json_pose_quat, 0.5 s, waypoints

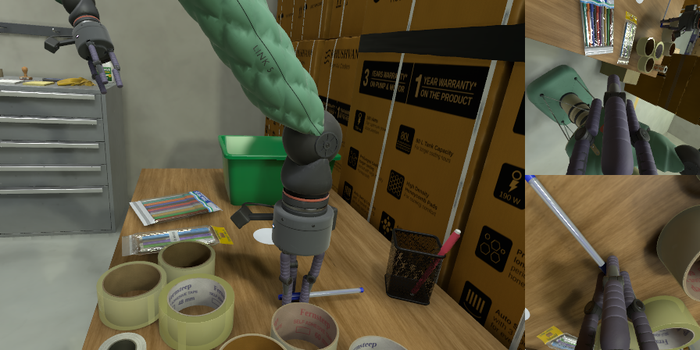R 401 -619 24, 0 -1 -100, -71 -71 0, 18. L 512 -34 277, -16 -63 -76, 17 -78 61, 34. Camera -6 -790 361, 81 49 -32, 53 -84 7
{"right": {"position": [0.401, -0.619, 0.024], "rotation": [0.003, 0.924, -0.383, 0.003], "gripper": 0.018}, "left": {"position": [0.512, -0.034, 0.277], "rotation": [0.331, 0.937, 0.055, -0.103], "gripper": 0.034}}

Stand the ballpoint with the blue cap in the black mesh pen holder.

{"right": {"position": [0.444, -0.608, 0.120], "rotation": [-0.139, 0.835, -0.531, 0.028], "gripper": 0.002}}
